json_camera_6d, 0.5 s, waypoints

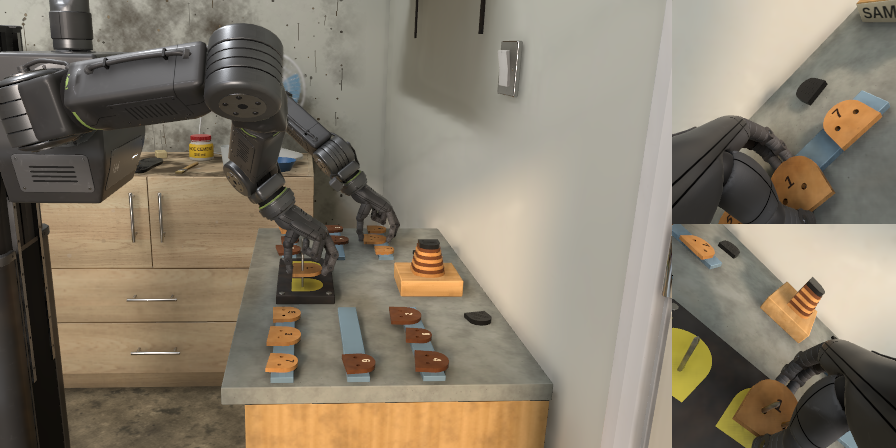R -47 77 1114, -1 97 26, 100 0 2, 46, tips 13 7 104, 20 65 105, 5 65 105, -8 35 47, -18 35 43. L 89 28 1409, -2 96 27, -100 -2 2, 46, tips 13 -8 105, 20 -66 105, 5 -67 105, -8 -35 47, -18 -35 43. Base. Camera 423, 2 -96 -27
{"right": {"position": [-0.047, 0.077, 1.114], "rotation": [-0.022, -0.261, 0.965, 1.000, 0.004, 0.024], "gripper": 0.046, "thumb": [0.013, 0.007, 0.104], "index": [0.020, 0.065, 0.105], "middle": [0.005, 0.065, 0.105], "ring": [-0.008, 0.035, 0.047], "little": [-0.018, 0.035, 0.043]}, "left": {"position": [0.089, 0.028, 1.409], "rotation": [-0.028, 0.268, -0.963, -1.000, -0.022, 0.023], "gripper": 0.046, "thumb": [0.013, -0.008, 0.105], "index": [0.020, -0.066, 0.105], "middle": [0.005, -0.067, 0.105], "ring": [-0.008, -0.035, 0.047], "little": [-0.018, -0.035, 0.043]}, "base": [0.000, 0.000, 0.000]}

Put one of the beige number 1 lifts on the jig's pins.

{"right": {"position": [-0.048, 0.097, 1.120], "rotation": [-0.023, -0.262, 0.965, 1.000, 0.003, 0.024], "gripper": 0.031, "thumb": [0.014, 0.020, 0.104], "index": [0.019, 0.059, 0.104], "middle": [0.005, 0.059, 0.103], "ring": [-0.008, 0.035, 0.047], "little": [-0.018, 0.035, 0.043]}, "left": {"position": [0.089, 0.029, 1.409], "rotation": [-0.028, 0.268, -0.963, -0.999, -0.023, 0.022], "gripper": 0.031, "thumb": [0.013, -0.020, 0.104], "index": [0.019, -0.059, 0.104], "middle": [0.005, -0.060, 0.104], "ring": [-0.008, -0.035, 0.048], "little": [-0.018, -0.034, 0.044]}, "base": [0.000, 0.000, 0.000]}
